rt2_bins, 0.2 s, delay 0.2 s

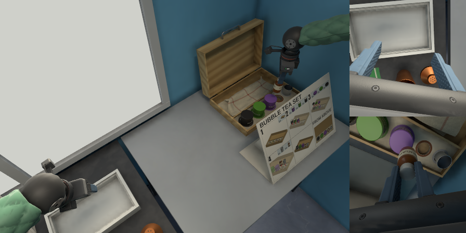R 820 -434 197, 0 0 -100, 83 -55 0, 23. L 546 460 283, 35 0 -94, -1 -100 0, 81. Base. Camera 198 187 955, 61 -11 -78, -30 -95 -10

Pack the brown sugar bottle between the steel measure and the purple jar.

0 132 119 108 128 128 128 255 128 128 128 128 128 128 67 128 128 128
